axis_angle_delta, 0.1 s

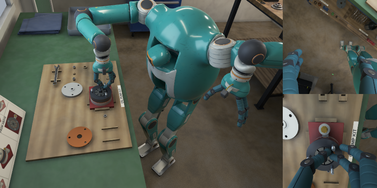R 401 -115 93, 1 -2 -100, -90 43 -2, 7, tips 0 -5 148, 12 31 147, -12 6 145. L 233 399 265, 1 0 -100, 0 -100 0, 126, tips 0 75 145, 12 -74 147, -12 -74 147. Base. Camera 825 577 822, -51 -51 -69, -75 65 7

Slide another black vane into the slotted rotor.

right position: 0.0 0.0 -0.1; rotation: -0.79 0.25 -0.55 0.1; gripper: 0.0; thumb: -0.1 0.3 -0.1; index: 0.0 0.0 0.0; middle: 0.3 -0.5 -0.1
left position: 0.0 0.0 0.0
base: 0.0 0.0 0.0
